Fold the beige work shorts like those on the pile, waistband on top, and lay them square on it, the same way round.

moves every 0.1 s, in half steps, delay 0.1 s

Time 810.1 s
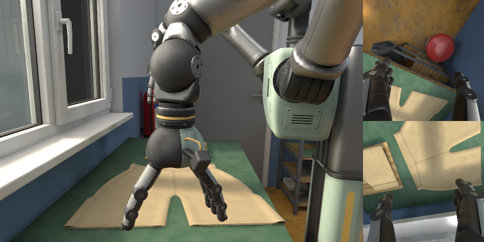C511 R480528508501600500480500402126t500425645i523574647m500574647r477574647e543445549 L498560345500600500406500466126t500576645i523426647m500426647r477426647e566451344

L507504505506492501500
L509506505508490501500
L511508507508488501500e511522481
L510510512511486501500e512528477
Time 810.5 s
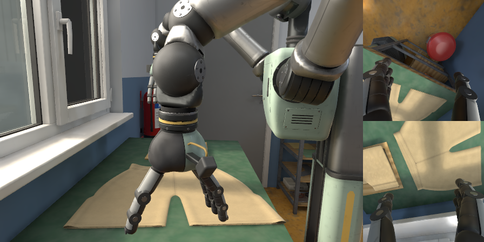C511 R480527508501600500480500402126t500425645i523574647m500574647r477574647e543445549 L499562346499600506409502460126t500576645i523426647m500426647r477426647e569454341

L510514515516484500500e512532477
L511518520517482499500e513536474
L510520525519480498500e513542472
L510522531522480498500e513548472
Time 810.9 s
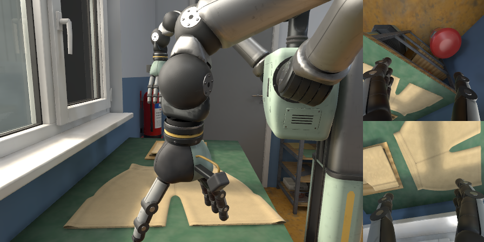C511 R480527508501600500480500402126t500425645i523574647m500574647r477574647e543445549 L501566350498598518415508448126t500576645i523426647m500426647r477426647e572462335

L507522538525478496500e510554471
L505522545526478494500e507558471
L502524553528480493500e503562472
L499522560528482493500e498566476
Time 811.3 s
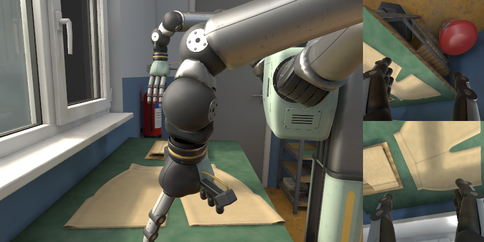C511 R480527508501600500480500402126t500425645i523574647m500574647r477574647e543445549 L502571360498593537425523438126t500576645i523426647m500426647r477426647e575474329

L497520569528484490500e494568477
L495516576528486487500e484570480
L491512582530488486500e475572485
L488508587529492485500e466574486
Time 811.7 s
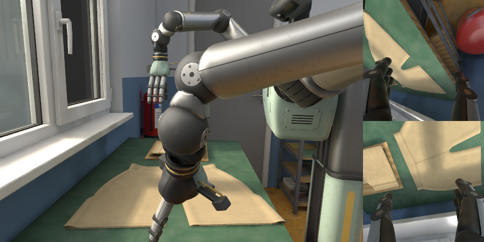C511 R480528508501600500480500402126t500425645i523574647m500574647r477574647e543445549 L500575376500583556435543437126t500576645i523426647m500426647r477426647e572489325

L486506588524496486500e457568494
L485504589521502488500e449564500
L484502588518506491500e443556505
L482498586514510491500e432546511
